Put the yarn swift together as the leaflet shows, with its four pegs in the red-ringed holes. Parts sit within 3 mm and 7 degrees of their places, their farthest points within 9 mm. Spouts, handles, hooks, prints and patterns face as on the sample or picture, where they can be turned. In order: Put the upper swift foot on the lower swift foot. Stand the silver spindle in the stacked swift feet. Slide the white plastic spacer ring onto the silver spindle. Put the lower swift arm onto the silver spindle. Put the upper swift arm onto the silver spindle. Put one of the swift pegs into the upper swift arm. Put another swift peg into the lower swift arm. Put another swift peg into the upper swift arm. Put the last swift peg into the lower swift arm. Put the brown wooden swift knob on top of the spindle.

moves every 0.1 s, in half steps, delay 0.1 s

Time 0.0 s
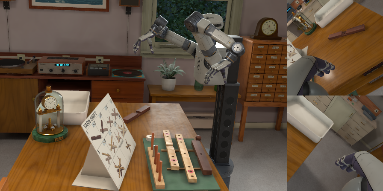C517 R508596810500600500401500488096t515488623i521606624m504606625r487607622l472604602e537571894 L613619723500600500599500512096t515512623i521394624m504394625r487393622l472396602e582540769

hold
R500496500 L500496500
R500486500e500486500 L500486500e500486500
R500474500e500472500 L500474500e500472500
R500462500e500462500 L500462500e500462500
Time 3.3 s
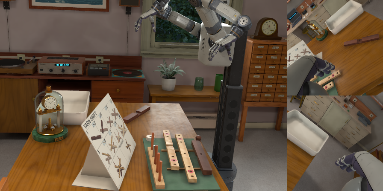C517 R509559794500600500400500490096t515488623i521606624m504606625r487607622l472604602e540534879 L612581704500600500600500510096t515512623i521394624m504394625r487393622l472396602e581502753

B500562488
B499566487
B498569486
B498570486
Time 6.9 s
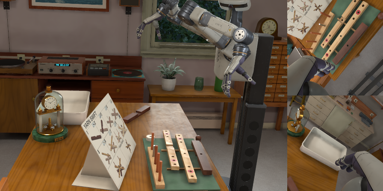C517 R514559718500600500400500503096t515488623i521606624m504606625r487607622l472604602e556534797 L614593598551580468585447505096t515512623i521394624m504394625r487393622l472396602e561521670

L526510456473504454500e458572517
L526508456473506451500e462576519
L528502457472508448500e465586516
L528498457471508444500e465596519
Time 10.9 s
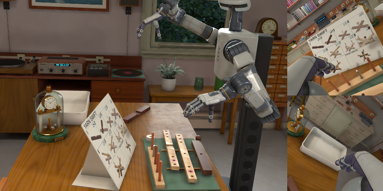C517 R514559719500600500400500503096t515488623i521606624m504606625r487607622l472604602e556534797 L570623585474596504596525513096t515512623i521394624m504394625r487393622l472396602e657628628

L527534498494512475500e521472484
L524528498495510479500e517474486
L521524498496510482500e514478489
L518518498497508486500e510482490
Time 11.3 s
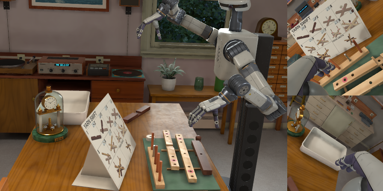C517 R514559719500600500400500503096t515488623i521606624m504606625r487607622l472604602e556534797 L576631585492600501600508504096t515512623i521394624m504394625r487393622l472396602e662622625

L516514498498506487500
L510510498
L504506499499502496500
hold
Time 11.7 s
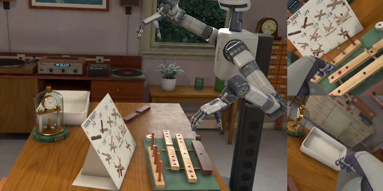C517 R514559719500600500400500503096t515488623i521606624m504606625r487607622l472604602e556534797 L579633584499600500600501500096t515512623i521394624m504394625r487393622l472396602e664619623

hold
R497504511 L500508500t500495501i500505501m500506500r500506500l500504502
R493510527 L500522500t500489501i500512501m500512500r500512500l500509505
R488518550 L499542501t500488501i500514501m500512500r500512500
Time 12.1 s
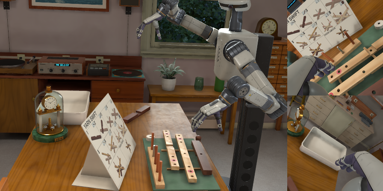C517 R513559720500600500400500503096t515488623i521606624m504606625r487607622l472604602e555534797 L579635584500600500600500500096t515509624i521398625m504397625r488397622l472398604e664619623

R484526571 L500560503t500487500i500512500m500512500r500512500l500506503
R480530589 L501578501t500489500i500510500m500511500r500511500l501509503
R477532598 L501586501t500489500i500505500m500504500r500507500
R477536601 L500584500t500496500i500503500m500504500l500502501
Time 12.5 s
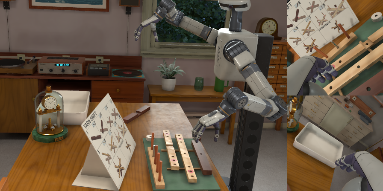C517 R510565736500600500400500503096t515488623i521606624m504606625r487607622l472604602e555538811 L579649584500600500600500500065t515494624i521414626m504412625r488412622l472409608e665623627

R477536598 L499572501t500487500i500506500m500503500r500502500l500502500
R477536598 L500550500t501474496i500514499m500508499l500502500
R477536598 L501530501t500502500i500499500m500501500
R477534598 L500512500i500495500m500499500
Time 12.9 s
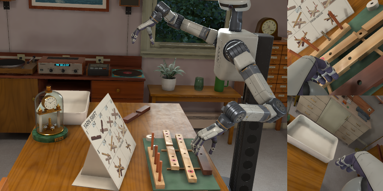C517 R505572757500600500400500503096t515488623i521606624m504606625r487607622l472604602e559545830 L579662584500600500600500500039t516475623i521423625m504418625r488415622l473413609e665627632

R479534599
R477534598
R477536598
R477534598
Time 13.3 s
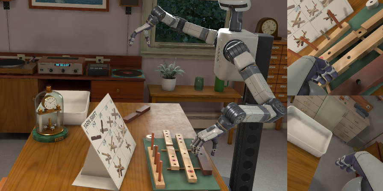C517 R500580778500600500400500503096t515488623i521606624m504606625r487607622l472604602e566552845 L579663584500600500600500500059t515490624i521416625m504415625r488415622l473413609e665628632

R479534596
R480532589
R483530581
R487520560
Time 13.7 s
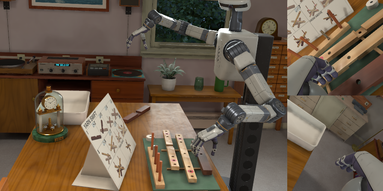C517 R496587798500600500400500503096t515488623i521606624m504606625r487607622l472604602e574559857 L579663585500600500600500500060t515490624i521416625m504415625r488415622l473413609e665628632

R492512534
R496504513
hold
R500500500 L500500500
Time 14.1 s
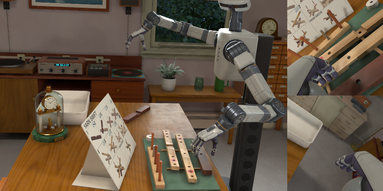C517 R494589805500600500400500503096t515488623i521606624m504606625r487607622l472604602e578561860 L579663584500600500600500500060t515490624i521416625m504415625r488415622l473413609e665628633

hold
hold
hold
L500508500t500496500i500502500m500501500r500502500l500502500
